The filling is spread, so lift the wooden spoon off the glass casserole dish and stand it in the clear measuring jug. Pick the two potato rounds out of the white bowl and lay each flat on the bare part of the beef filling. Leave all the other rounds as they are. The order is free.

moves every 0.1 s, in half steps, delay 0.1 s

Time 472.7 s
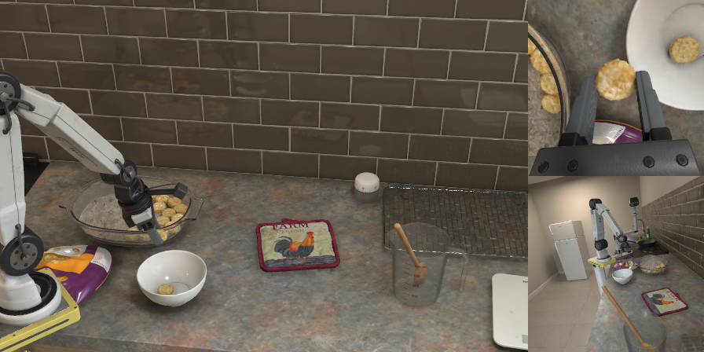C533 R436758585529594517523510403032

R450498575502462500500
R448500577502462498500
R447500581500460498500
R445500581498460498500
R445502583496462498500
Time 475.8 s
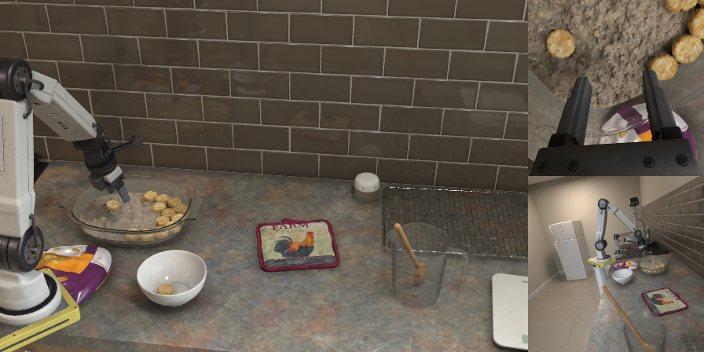C533 R411757620519595524572503431042

R547500420500536504500
R544504424500538504500
R542506426498538502500
R540506428496536502500
R540506430498536502500
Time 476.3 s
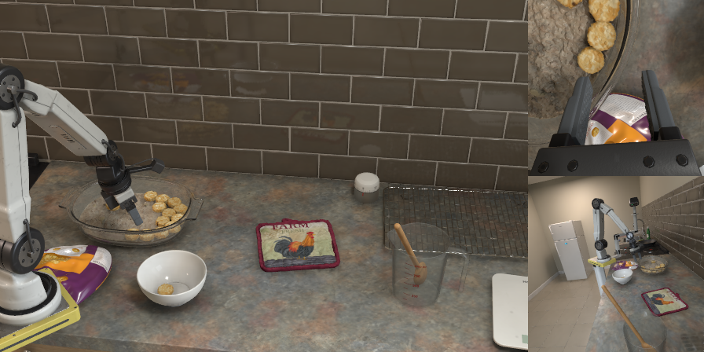C533 R423757599523596516545504411042

R540508430498538502500
R539510432496538502500
R539510432496536502500
R537510432496536502500
R535510433496536502500
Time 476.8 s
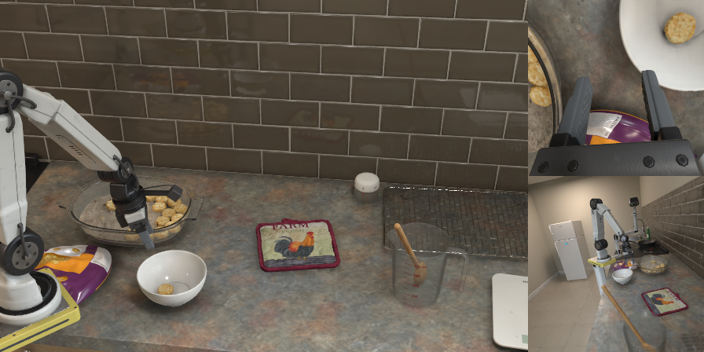C533 R433760581525597506513503401042

R535512435496536502500
R533512439498534500500
R527508453498528500500
R517504470498518500500
R510502485498508500500
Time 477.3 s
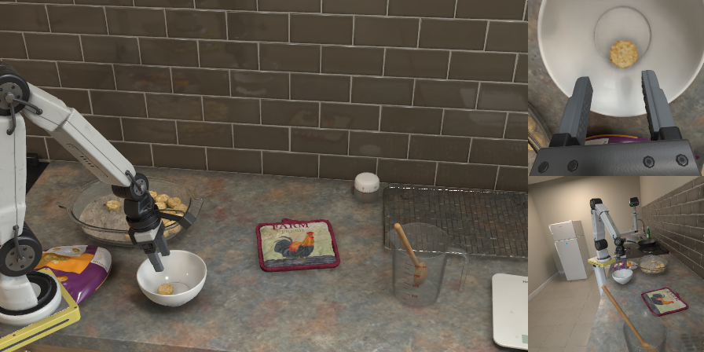C533 R442763566524597497483501401042

hold
hold
hold
R500512500501500506500
R498530500503500510500
R496554500502498516500
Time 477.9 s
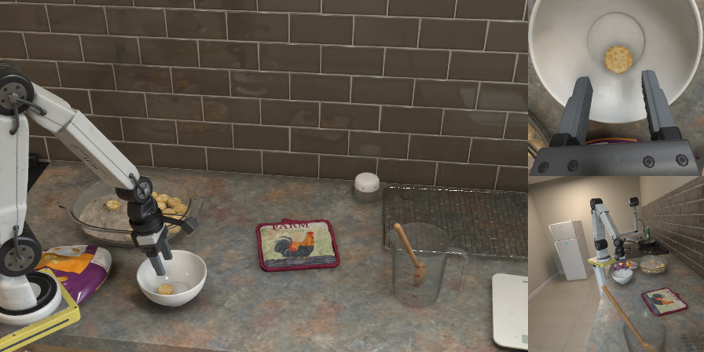C533 R442765565521598496481500402042

R496570502502496518500
R498564502503498514500
R500548500
R500530500502500502500
R500518500
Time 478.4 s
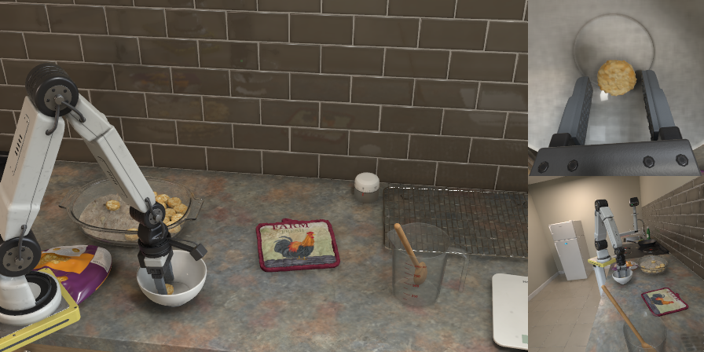C533 R442779565510599498483500402042

hold
hold
hold
R500502500500500500497
hold
R500502500500500500497
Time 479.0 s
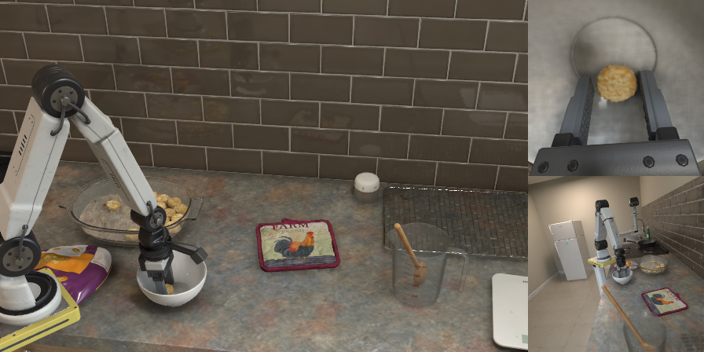C533 R442781565510599498483500401039

R500500500
R500500500500500500497
hold
R500500500500500500497
hold
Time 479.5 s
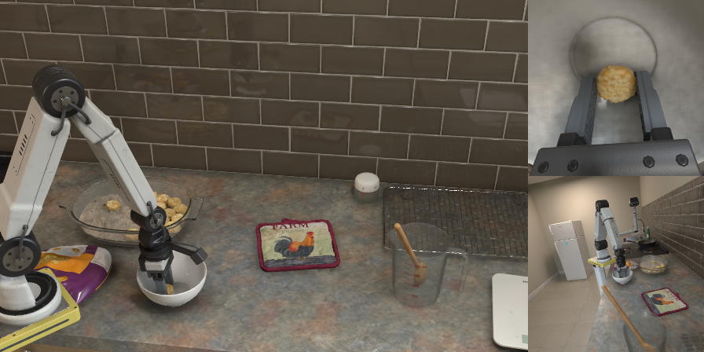C533 R442781565510599498483500401032

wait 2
R500494500
R500482500
R498464502
R498442504502500498500
R497428508505500494500
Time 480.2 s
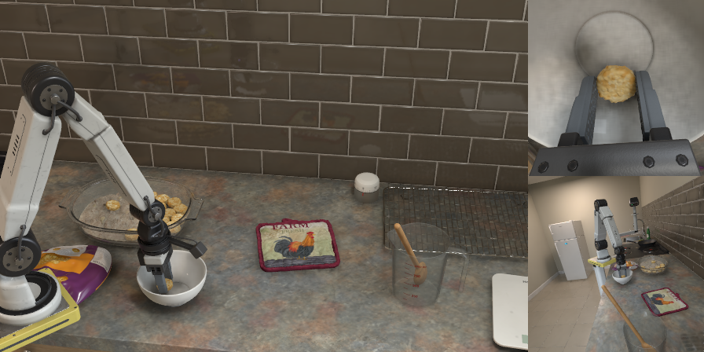C533 R441775565510599498483500401032

R497424514507498491500
R494434517509498491500
R495454514507500493500
R497476508505500494500
R500490504502500498500
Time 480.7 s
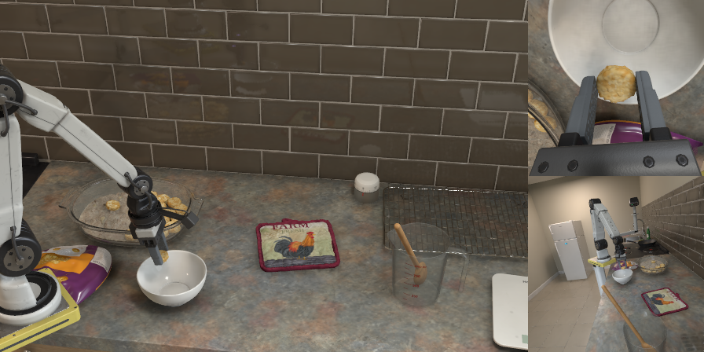C533 R440759568517598505484507402032

R500498502
hold
hold
R495500510502500500500
R487498525504498498500
R477496550508496497500
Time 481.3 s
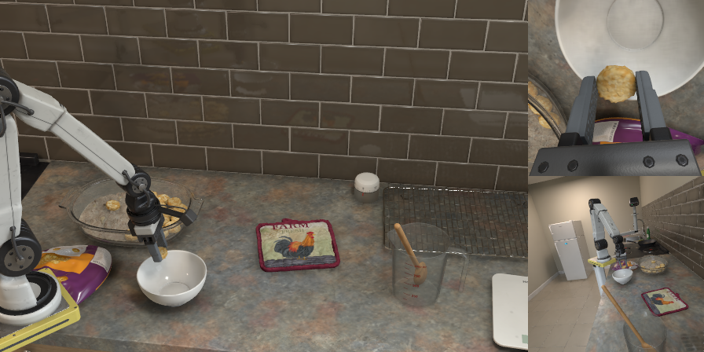C533 R440759570518598506484509402032

R466494571512494497500
R459494586512494497500
R454494594512496499500
R452496597
R452498597504498502500
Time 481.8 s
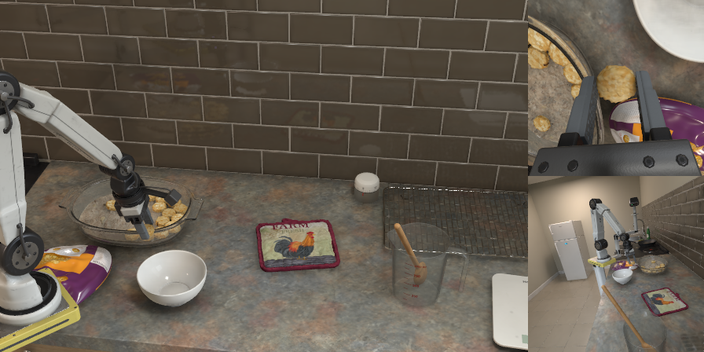C533 R430757590519597516488519402032

R450500597498500504500
R448504595491502505500
R450508593485504508500
R453514588481506510500
R458530578481506510500
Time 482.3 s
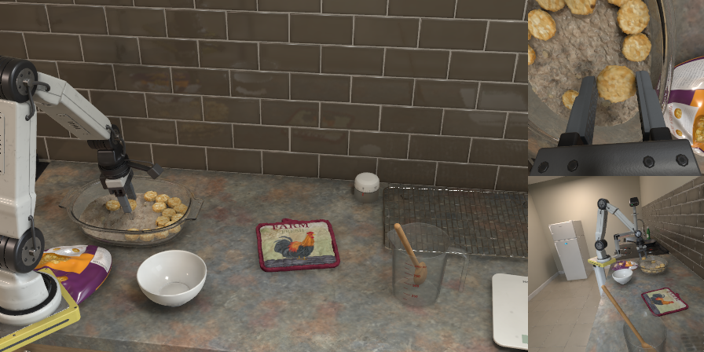C533 R416758616515599508486511402032

R463548562485504506500
R476560540491502505500
R488562521496500504500
R497548508
R500532502
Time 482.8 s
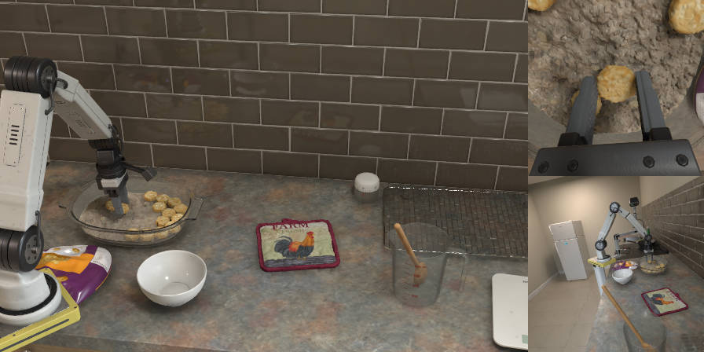C533 R409772627510599498483499401032

R500518500
R500512500500500500513
hold
hold
hold
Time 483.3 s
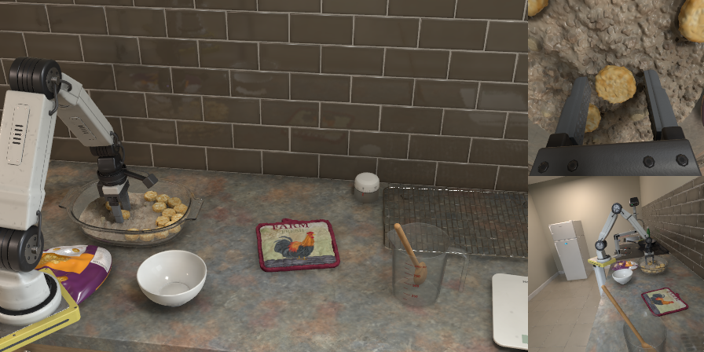C533 R409775628510599498483500401045

hold
hold
R500488500
R500472500
R500448498502500500500
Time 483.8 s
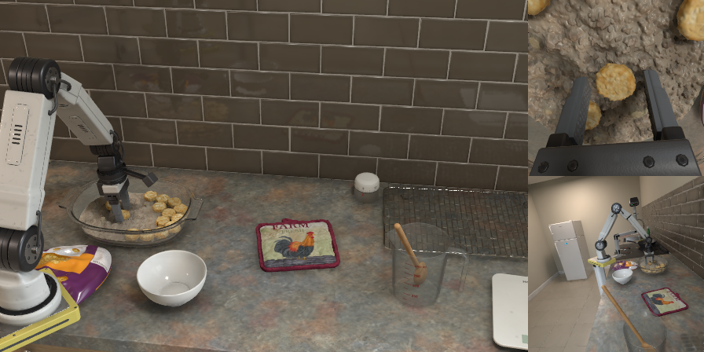C533 R409774628510599498483500401045

R499426494506500499510
R494410481514500499500
R487406468522500498514
R486414462528498499500
R486428462528498499503
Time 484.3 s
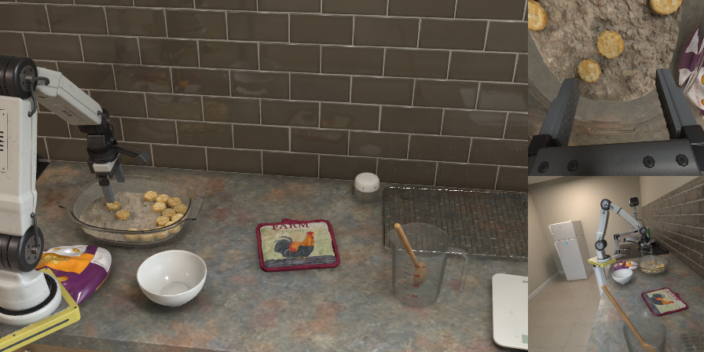C533 R408753623511599511484512402065

R489450471522498498500
R492470481514500499500
R497486492
hold
hold
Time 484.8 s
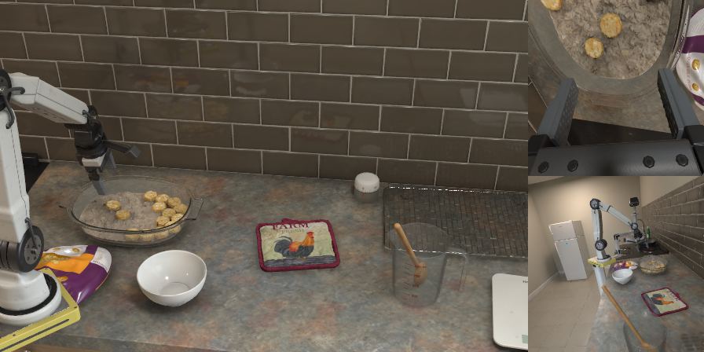C533 R406743617511596525484526405068

hold
hold
hold
hold
hold
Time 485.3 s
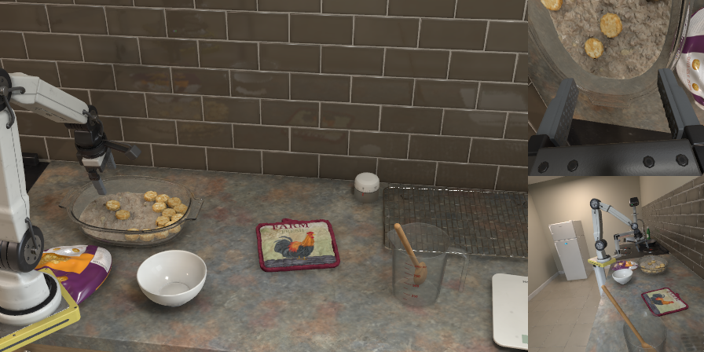C533 R406743617511596525484526405068

hold
hold
hold
hold
hold
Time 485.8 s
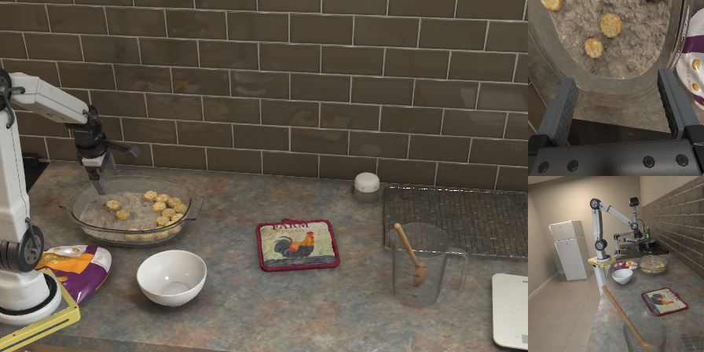C533 R406743617511596525484526405068

done
